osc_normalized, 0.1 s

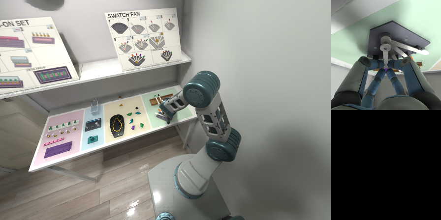R 555 -57 48, 61 -20 -77, 74 49 45, 14, tips 0 -18 156, 18 0 157, 0 15 156, -14 0 155. Base. Camera 13 140 726, 61 -19 -77, -30 -95 0

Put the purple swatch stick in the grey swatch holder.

[0.000, -0.005, -0.003, 0.000, 0.000, 0.000, 0.86, 0.000, 0.000, 0.000, 0.000, 0.000, 0.000, 0.000, 0.000, 0.000, 0.000, 0.000, 0.000, 0.000, 0.000, 0.000]
